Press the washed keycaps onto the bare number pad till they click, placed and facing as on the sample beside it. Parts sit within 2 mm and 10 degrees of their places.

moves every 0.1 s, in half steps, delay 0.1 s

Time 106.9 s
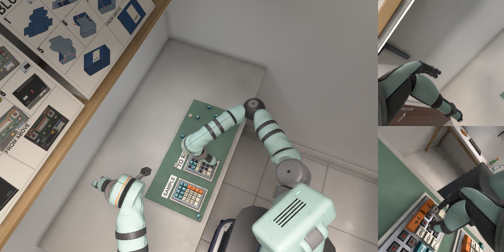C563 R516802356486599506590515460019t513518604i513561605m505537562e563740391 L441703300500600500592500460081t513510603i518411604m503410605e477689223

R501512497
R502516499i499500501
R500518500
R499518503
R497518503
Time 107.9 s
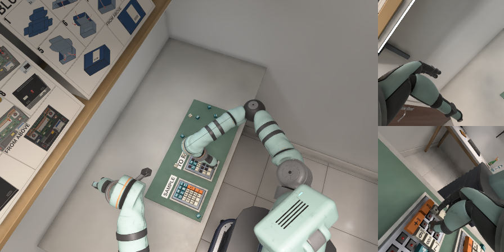C563 R517803355487599506590514460018t513518604i513559605m505537562e562741391 L441703300500600500592500460081t513510603i518411604m503410605e477689224

R498484505i499506501
R506480515
R516482530501498504500i500500499
R529490557i500497499
R538494586501498502500
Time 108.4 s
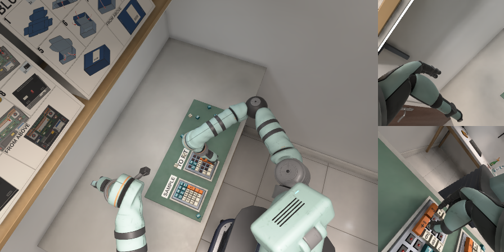C563 R519800364485599506590516460020t513518604i512562605m505537562e568737393 L441703300500600500592500460081t513510603i518411604m503410605e477689223

R539498601500498500500i500498500
R539498607500496500500
R539498607
R541496606502496499500
R542496604
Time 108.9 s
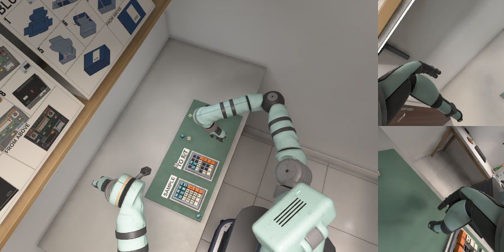C563 R530800394485599505592516463019t513517604i513561606m505537562e583733396 L441703300500600500592500460081t513510603i518411604m503410605e477689223

R542498604502498499500
R540508603502496499500
R537520595
R527526569
R516524541503498501500
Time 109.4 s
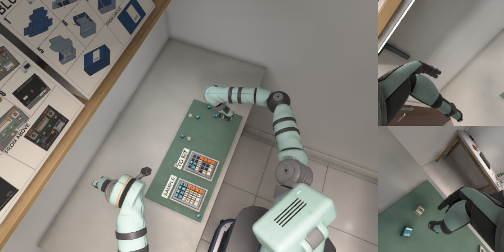C563 R540804420486599504592515465019t513517604i513561606m505537562e587736396 L441703300500600500592500460081t513510603i518411604m503410605e477689223

R508514516
R503502503
hold
hold
hold
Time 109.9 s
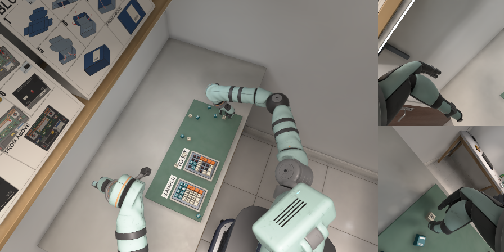C563 R541806423485599505593516466019t513517604i513561606m505537562e587737396 L441703300500600500592500460081t513510603i518411604m503410605e477689223

hold
hold
R499496496
hold
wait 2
R502508499t500505500i500494500
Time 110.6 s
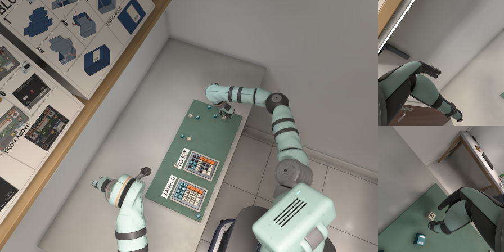C563 R541806423485599505593516466019t513517604i513561606m505537562e586737396 L441703300500600500592500460081t513510603i518411604m503410605e477689223

R500518500500498500500
R499516498i500494500
R501508497t500504500i500494500
Rt500504500i501494500
Rt500504500i501494500
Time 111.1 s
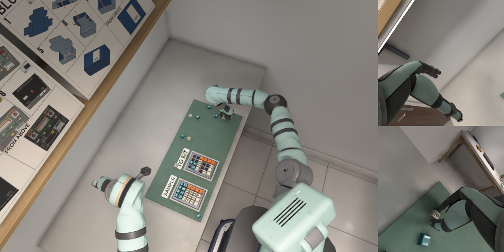C563 R540810423485599505593516466008t513524604i513552606m505537562e585740396 L441703300500600500592500460081t513510603i518411604m503410605e477689223

Rt500504500i501493500
Rt500501500i500497499
Rt500503499i500496498m500500499
R501494497m500500498
R501482497t501506499i501495499m500500497
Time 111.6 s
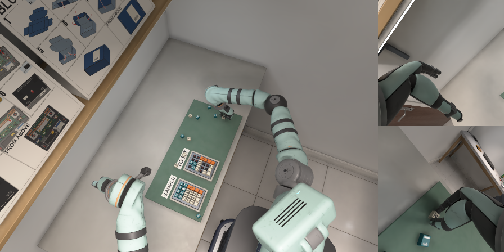C563 R540810423485599505593516467006t513524605i513549605m505537561e585740396 L441703300500600500592500460081t513510603i518411604m503410605e477689223

R500468496
R495460482500510500500
R486458463501524502500
R473462435503546503500
R463470409501564504500
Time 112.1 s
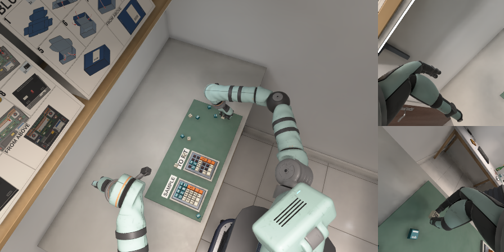C563 R537801415485598510584518449005t513525605i513549606m505537559e587733396 L441703300500600500592500460081t513510603i518411604m503410605e477689223

R457482394501572504500
R453492390501578504500
R450496388501580504500
R451496390503578501500
R451496390503578501500
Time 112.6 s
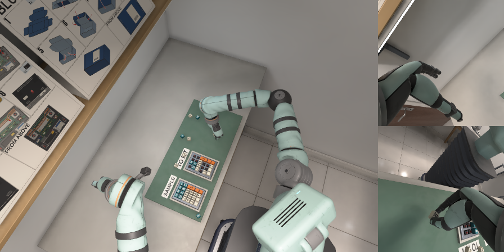C563 R524799386494597522529522407005t513525605i513549606m505537559e587731396 L441703300500600500592500460081t513510603i518411604m503410605e477689223

R450498388503580503500e480500499
R452498392503578503500
R457498401503570501500
R468508424501552502500
R479516452499534503500
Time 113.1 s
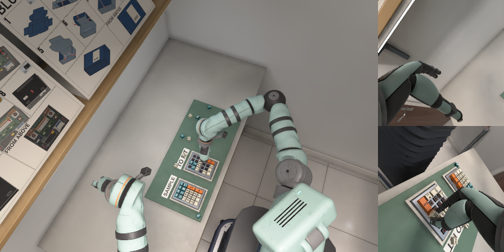C563 R513800360509596525466526410005t513525605i513549606m505537559e580733396 L441703300500600500592500460081t513510603i518411604m503410605e477689223

R491510476498516501500
hold
R500498496
R501498497501500502500
hold
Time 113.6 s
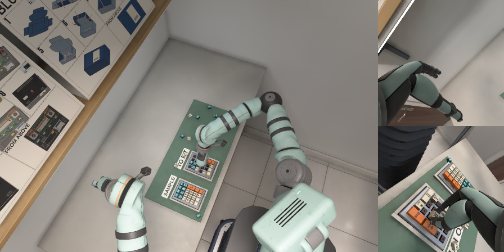C563 R512802357511597523460526412005t513525605i513549606m505537559e579734395 L441703300500600500592500460081t513510603i518411604m503410605e477689223

hold
R499504498494502502500t500503499i501496499m500500499
R499512498491502504500t500501500i500499500
R501510497493500505500t500499500i500501500m500500501
R501504497t500499500i500501500m500500501
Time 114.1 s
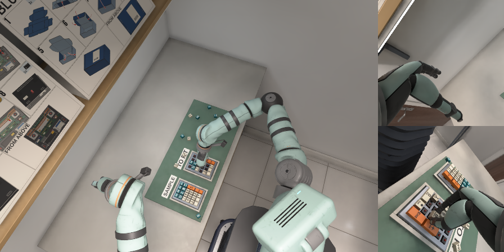C563 R511804357508598519458520411007t513525605i514550606m505537559e580736395 L441703300500600500592500460081t513510603i518411604m503410605e477689223

R501500497500500500500t500498500i500502500
R501494497t500497500i499503500
R503486501498500501500t500494500i499507500
R504478505496498501500t500492500i499510499m500500501
R506482515494496502500t500496500i500508499m500500502
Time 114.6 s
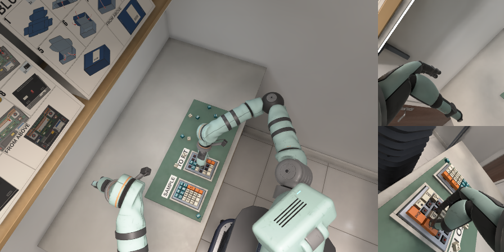C563 R512802358508598517459519411016t513519605i513557606m505537560e581735396 L441703300500600500592500460081t513510603i518411604m503410605e477689223

R509488524494498502500i500504499
R511496522
R508500514t500501500m500500501
R504498505500498500500
hold
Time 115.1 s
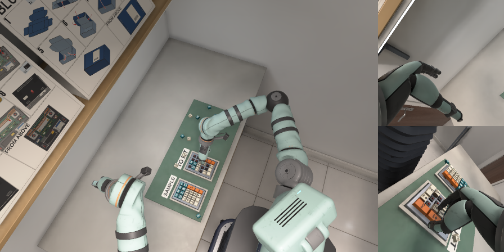C563 R513801363507599514460516410019t513518605i513561605m505537562e585734396 L441703300500600500592500460081t513510603i518411604m503410605e477689223

hold
hold
R501504497
R500512496
R500514496
R502516499
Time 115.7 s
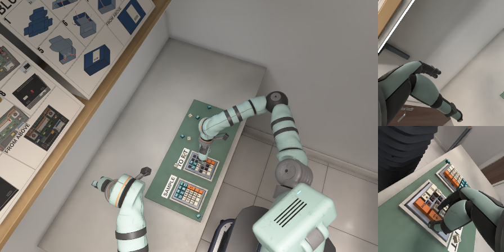C563 R513802362506599514460515409017t513518605i513558604m505537562e584735396 L441703300500600500592500460081t513510603i518411604m503410605e477689223

R503518501
R503520503i499505502
R504518505502500499500i499507503
Ri499509503
Ri499510503
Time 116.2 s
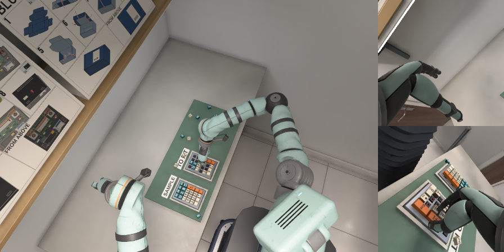C563 R513803362505599513460515410016t513518605i513555604m505537562e584735396 L441703299500600500592500460081t513510603i518411604m503410605e477689223

Ri499512503
R504514505
R506500504i498514502
R505484507i498514501
R500480517502502499500
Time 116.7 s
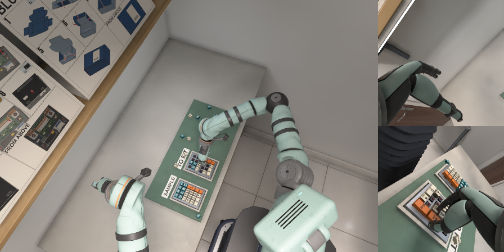C563 R513802363506599514460515410019t513518605i513562606m505537562e585734396 L441703300500600500592500460081t513510603i518411604m503410605e477689224

R496482534502504499500i500500499
R493488565502508499500i501493499
R489494594500512500500i501493499
R487496610500514500500i501495500
R485498617503514501500
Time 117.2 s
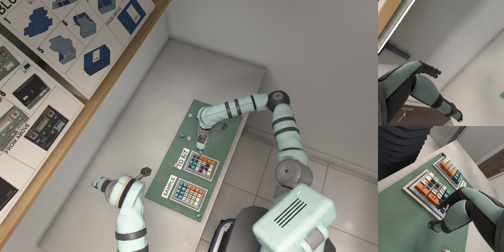C563 R511800381508599513454515413019t513518605i513562605m505537562e586734396 L441703300500600500592500460081t513510603i518411604m503410605e477689223

R484498618503516501500
R485498617502516499500e460514496
R485506611502514499500e443522492
R485516605503512501500e430534486
R489524577503510501500
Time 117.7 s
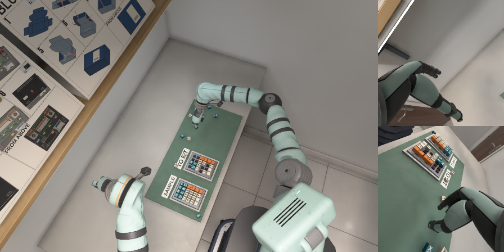C563 R506801414509599511442515420019t513518605i513561606m505537562e573740394 L441703300500600500592500460081t513510603i518411604m503410605e477689223

R495526547504506500500
R499514520
R501504502502502499500
hold
hold
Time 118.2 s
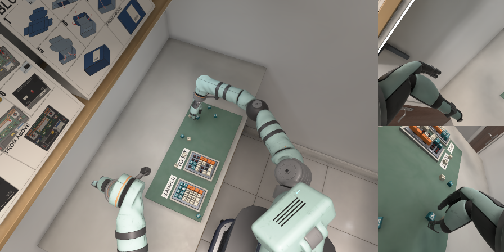C563 R505806423510599512438515423019t513518605i513561606m505537562e567743392 L441703300500600500592500460081t513510603i518411604m503410605e477689223

hold
hold
R501508497t500506500i500494500
R503518497500498500500e487526490
R503516497t500506500i500494500e489526489
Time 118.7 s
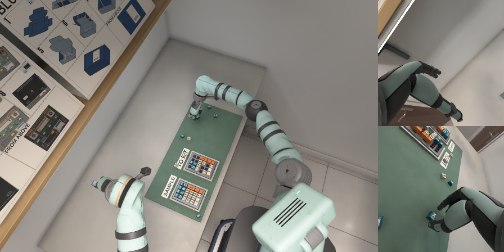C563 R505809423510599512439516422013t513522605i513557606m505537562e566746391 L441703300500600500592500460081t513510603i518411604m503410605e477689223

R500508496t500505500i500493500
Rt500506500i500494500
R503496497t500506500i500493500
Rt500502499i500496499
Rt500504498i501494498m500500499
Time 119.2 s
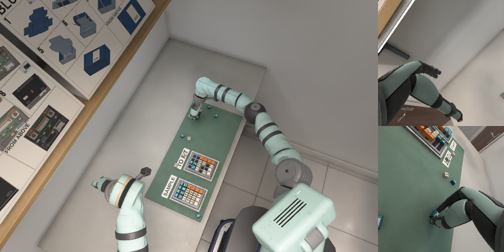C563 R505810423510599512439515422005t513526605i513551607m505537562e565747391 L441703300500600500592500460081t513510603i518411604m503410605e477689223

Rm500500498
R501492497m500500497
R503480497i500496499
R502468493503502501500
R500460478502510499500
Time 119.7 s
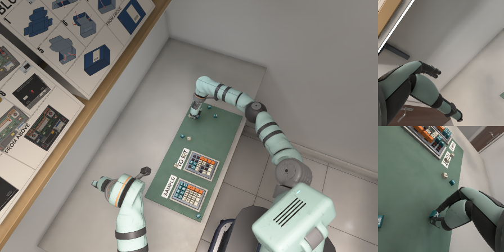C563 R505807423510599513439516423005t513526604i513551606m505537559e568745392 L441703300500600500592500460081t513510603i518411604m503410605e477689223

R499456460502524499500
R498462428501544497500
R497472398502562495500
R496484384502572495500
R495492377500576496500
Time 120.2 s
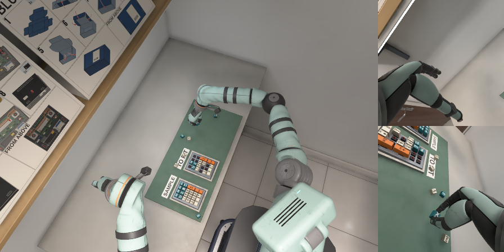C563 R504799402519598509411521459005t513526604i513551606m505537559e585734396 L441703300500600500592500460081t513510603i518411604m503410605e477689223

R495496376500578496500
R493498378499576496500
R495498382498574494500
R497498392498570494500
R497506420499554498500
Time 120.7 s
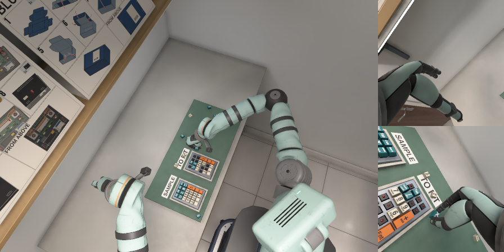C563 R503799369525597494407525526005t513526604i513551606m505537559e580731395 L441703300500600500592500460081t513510603i518411604m503410605e477689223

R497514448498534501500
R499510475498516501500
R501502491499506498500
hold
hold
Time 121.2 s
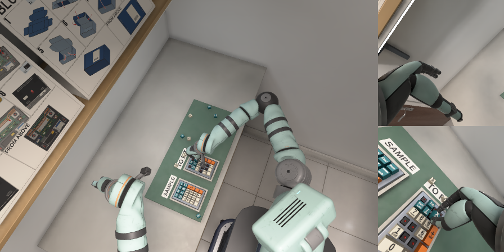C563 R502802362524597489412526541005t513526604i513551606m505537559e575733395 L441703300500600500592500460081t513510603i518411604m503410605e477689223

hold
hold
R504498499
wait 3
R503502497504500509500t500502499i500498499
R505508496504498516500t499500500i500499500
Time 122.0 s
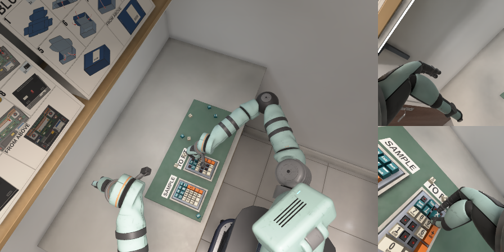C563 R503802362523597490412525541005t513526604i513551606m505537559e576734395 L441703300500600500592500460081t513510603i518411604m503410605e477689223

R504508499502498512500t500499500i500501500
R502504499501500504500t500498500i500502500
Rt501498500i500503500
R501496497t500497500i499503500
R503486497503500501500t500492500i499509500m500500501
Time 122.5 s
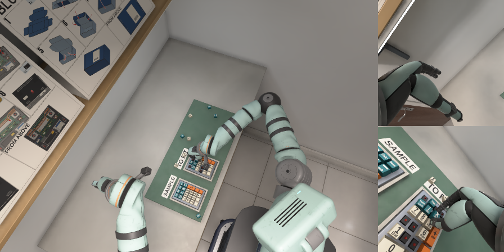C563 R503804362517598492410519540009t513524604i513553606m505537559e578735395 L441703300500600500592500460081t513510603i518411604m503410605e477689223

R507480495503498503500t500494500i500508499m500500502
R516482492
R526488490501500502500t500499500i500502500
R524496491501500502500m500500501
R517498493m500500501
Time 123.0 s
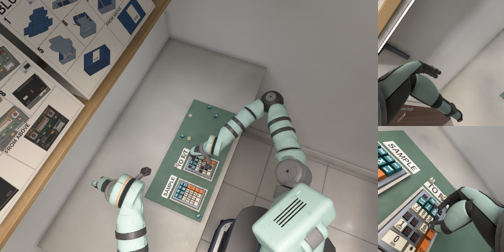C563 R507801361515599493410516540019t512518604i513561605m505537561e581733396 L441703300500600500592500460081t513510603i518411604m503410605e477689223

hold
R503498497m500500501
hold
hold
R501504497
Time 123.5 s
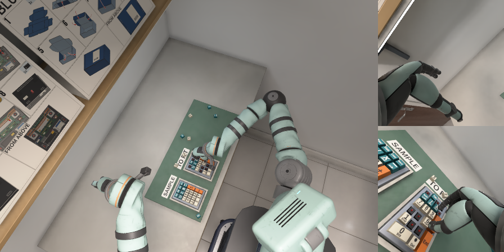C563 R508801361514599493410516540019t512518604i513561606m505537562e582732396 L441703300500600500592500460081t513510603i518411604m503410605e477689223

R500510496
R500514496
R501520497e491508499
R503522497i501501500
R505522496i501502501
